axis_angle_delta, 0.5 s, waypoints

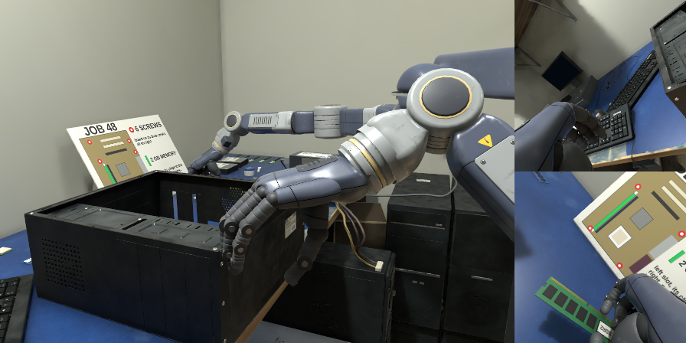R 485 -727 52, 0 0 -100, 96 -27 0, 14, tips 17 26 107, 18 66 108, 6 44 66, -10 42 59, -22 40 53. L 522 139 211, 34 1 -94, -91 26 -33, 47, tips 15 -16 124, 21 -78 125, 4 -77 126, -13 -78 122, -28 -80 109. Base. Camera 628 526 411, -24 -94 -24, -97 25 -2

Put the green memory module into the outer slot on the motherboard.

right position: 0.0 0.0 11.4; gripper: 0.0; thumb: 0.0 0.3 -0.1; index: 0.0 -0.4 -0.1; middle: 0.0 0.0 0.0; ring: 0.0 0.0 0.0; little: 0.1 0.0 0.1
left position: -0.1 0.0 11.4; gripper: 4.7; thumb: 0.0 0.0 0.0; index: 0.0 -0.1 0.0; middle: 0.0 0.0 0.0; ring: 0.0 0.1 0.0; little: 0.0 0.0 0.0
base: 0.0 0.0 0.0
